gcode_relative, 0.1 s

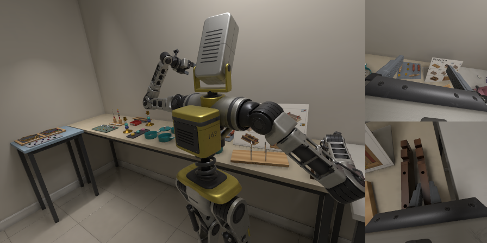R 509 -311 41, 60 17 -78, 28 -96 0, 18. L 298 384 525, 90 -4 -43, 4 -98 18, 110. Base. Camera -535 -520 592, 58 75 -31, 76 -64 -11

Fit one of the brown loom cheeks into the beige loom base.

T1 G91 G1 X0.0 Y0.0 Z13.0 A0.0 B0.0 C0.0 S0.0
